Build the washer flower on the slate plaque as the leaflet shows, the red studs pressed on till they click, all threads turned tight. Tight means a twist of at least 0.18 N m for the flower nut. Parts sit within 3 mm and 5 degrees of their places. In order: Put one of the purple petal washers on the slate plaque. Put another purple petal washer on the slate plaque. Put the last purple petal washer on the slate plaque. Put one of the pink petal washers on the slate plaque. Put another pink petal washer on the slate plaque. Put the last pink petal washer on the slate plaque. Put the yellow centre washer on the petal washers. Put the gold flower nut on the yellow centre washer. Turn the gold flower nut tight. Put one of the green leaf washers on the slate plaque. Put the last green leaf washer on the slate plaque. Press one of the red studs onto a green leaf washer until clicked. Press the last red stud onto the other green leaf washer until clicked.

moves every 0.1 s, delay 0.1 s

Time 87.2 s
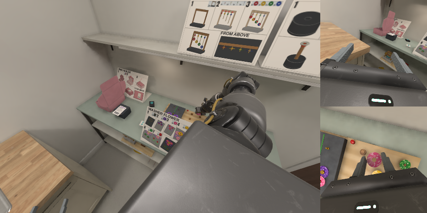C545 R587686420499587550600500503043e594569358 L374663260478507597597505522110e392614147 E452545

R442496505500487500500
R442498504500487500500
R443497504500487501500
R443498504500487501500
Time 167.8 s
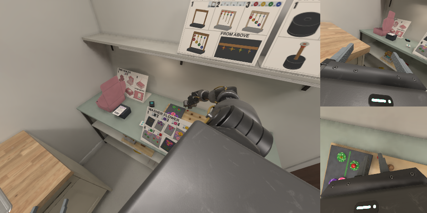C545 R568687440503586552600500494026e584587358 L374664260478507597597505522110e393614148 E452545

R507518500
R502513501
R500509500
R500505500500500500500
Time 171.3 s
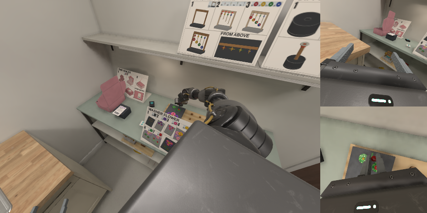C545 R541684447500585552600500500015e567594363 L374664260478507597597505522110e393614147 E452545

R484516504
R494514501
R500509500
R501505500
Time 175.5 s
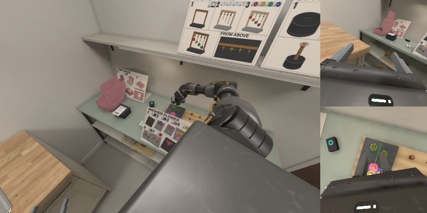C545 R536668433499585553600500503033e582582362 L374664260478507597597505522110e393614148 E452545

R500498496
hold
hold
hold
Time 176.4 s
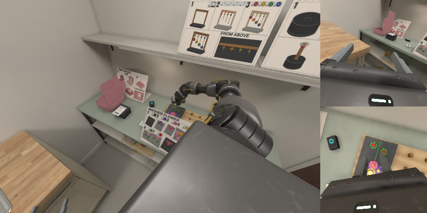C545 R536666431499585552600500503033e584580362 L374664260478507597597505522110e393614147 E452545

done
